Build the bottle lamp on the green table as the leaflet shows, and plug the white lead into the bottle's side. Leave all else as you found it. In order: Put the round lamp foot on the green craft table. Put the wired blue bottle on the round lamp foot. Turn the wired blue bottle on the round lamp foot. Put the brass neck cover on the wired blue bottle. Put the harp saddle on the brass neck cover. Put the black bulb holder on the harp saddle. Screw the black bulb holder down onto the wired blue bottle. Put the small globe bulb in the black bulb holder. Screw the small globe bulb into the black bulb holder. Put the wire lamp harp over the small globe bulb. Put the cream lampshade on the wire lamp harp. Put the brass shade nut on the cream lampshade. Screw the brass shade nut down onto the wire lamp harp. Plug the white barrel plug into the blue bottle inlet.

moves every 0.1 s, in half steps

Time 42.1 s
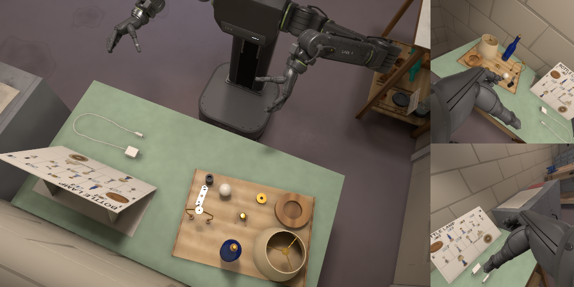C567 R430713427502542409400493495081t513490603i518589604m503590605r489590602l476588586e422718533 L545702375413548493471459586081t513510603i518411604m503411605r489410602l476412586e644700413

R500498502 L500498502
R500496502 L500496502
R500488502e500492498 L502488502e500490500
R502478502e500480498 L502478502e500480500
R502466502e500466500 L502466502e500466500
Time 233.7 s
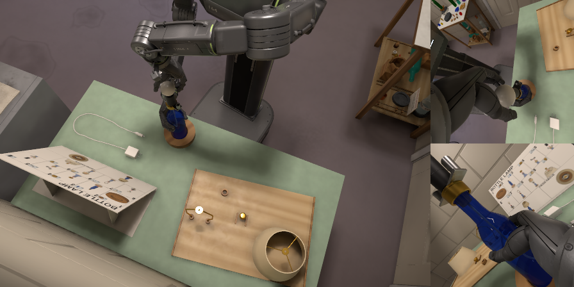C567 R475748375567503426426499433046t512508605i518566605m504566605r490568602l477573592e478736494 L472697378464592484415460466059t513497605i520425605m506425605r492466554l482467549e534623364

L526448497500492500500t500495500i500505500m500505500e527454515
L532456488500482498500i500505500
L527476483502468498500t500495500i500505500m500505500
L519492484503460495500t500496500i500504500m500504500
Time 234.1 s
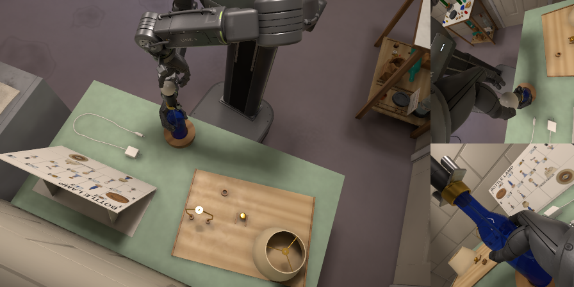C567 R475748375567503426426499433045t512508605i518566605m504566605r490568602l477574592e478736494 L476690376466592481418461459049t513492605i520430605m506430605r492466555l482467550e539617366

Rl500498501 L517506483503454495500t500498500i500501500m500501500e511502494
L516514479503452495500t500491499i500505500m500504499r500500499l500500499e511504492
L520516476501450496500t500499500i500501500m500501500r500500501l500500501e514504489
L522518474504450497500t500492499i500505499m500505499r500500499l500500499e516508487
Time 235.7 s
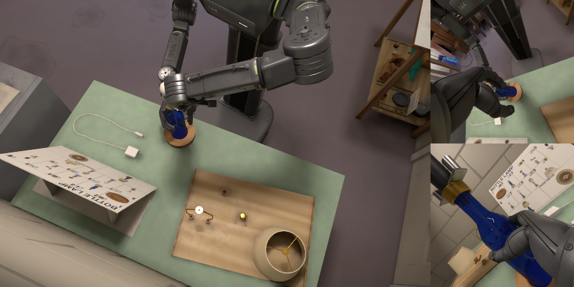C567 R475748375567504426426499433045t513508605i518566605m504566605r490568602l477576592e478736494 L490702356502596472502472404041t513487604i520434605m506433606r492466555l482467551e556628353

L520520464504452501500e541534478
L518520464504452501500e537532481
L516520465504452501500e537538481
L516520463504450501500e538536483
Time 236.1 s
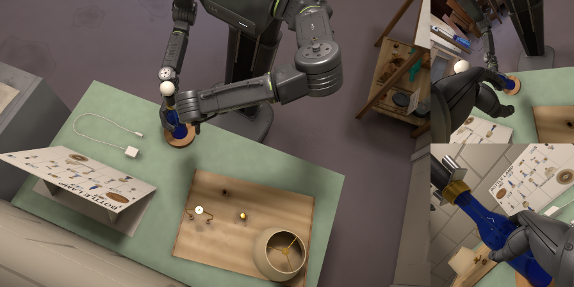C567 R475748375567504426426499433045t513508605i518566605m504566605r490568602l477575592e478736494 L494705350509597476528474408041t513487604i520434605m506433606r492466555l482467551e562634349

L513520461504450501500e538532487
L513518461503450504500e536534487
Ri500484497r500493499l502497501 L512516463503452504500
L510516468503452504500
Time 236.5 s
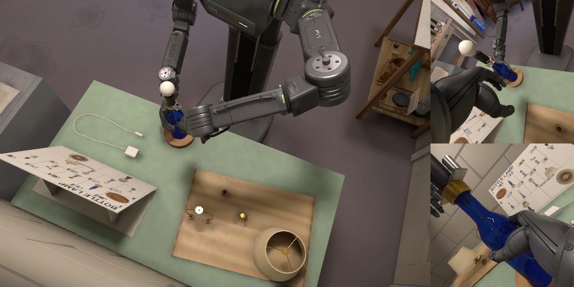C567 R475748374567504426426499433045t513508605i518566605m504566605r490568602l477575592e478736494 L496709343514597481554477419041t513487604i520434605m506433606r492466555l482467551e569639347

L510514468503452504500
L509514470503452504500
L508514468503452504500e528522495
L506514468503450504500
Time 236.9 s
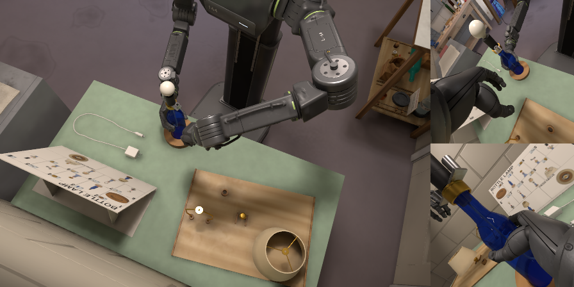C567 R475748375567504426426499433045t513508605i518566605m504566605r490568602l477575592e478736494 L497711338516598487575479437041t513487604i520434605m506433606r492466555l482467551e574642346

L506514468503450506500
L506514468501450506500
L506514468501452504500
L504512469501452504500
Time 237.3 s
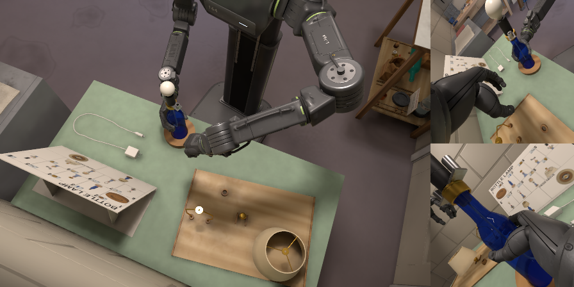C567 R475748374567504426426499433045t513508605i518566605m504566605r490568602l477575592e478736494 L499714332516598494590482460041t513487604i520434605m506433606r492466555l482467551e578644346

L504512467501452506500e518508501
L502512467501452506500e514510499
L504512465499452506500e518516499
L504512465499452504500e514514499
